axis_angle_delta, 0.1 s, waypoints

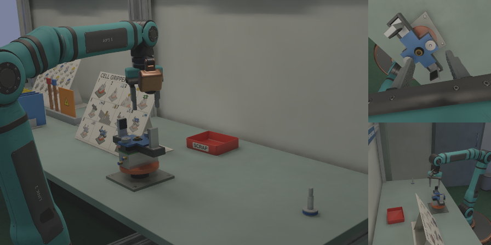R 458 124 237, 0 0 -100, 92 -38 0, 62. Camera -416 -1111 584, 62 74 -26, 76 -65 -4

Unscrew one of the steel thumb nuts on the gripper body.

position: 0.1 -0.2 -1.9; rotation: -0.12 0.51 0.85 0.7; gripper: 3.6
